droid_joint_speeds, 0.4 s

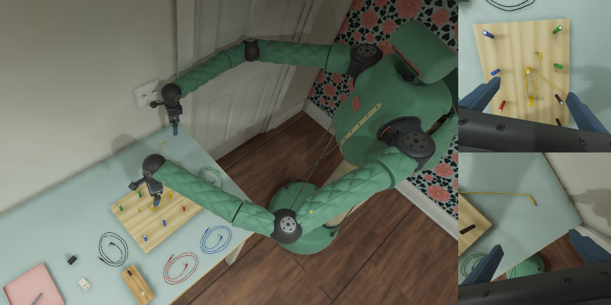R joints 74 29 -77 73 -105 90 -149, 950 -167 163, 0 0 -100, 19 -98 0, 110. L joints 75 27 -75 63 70 -83 -125, 1036 209 183, 15 0 -99, 35 -93 6, 110. Torso joints 818. Camera 904 776 1328, -15 -54 -82, -99 9 12

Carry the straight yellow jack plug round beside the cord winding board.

done
